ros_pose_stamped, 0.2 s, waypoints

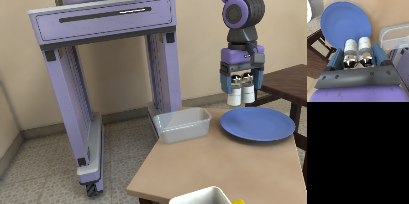R 783 323 139, 0 0 -100, -2 -100 0, 74. Camera 1329 3 377, -91 13 -40, 19 98 -12
pose: {position: {x: 0.7833, y: 0.3234, z: 0.1390}, orientation: {x: -1.000, y: 0.008, z: -0.002, w: 0.001}}
gripper: {position: 0.0745}

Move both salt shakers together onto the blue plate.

pose: {position: {x: 0.7908, y: 0.3589, z: 0.1077}, orientation: {x: -1.000, y: 0.009, z: -0.004, w: 0.003}}
gripper: {position: 0.0351}
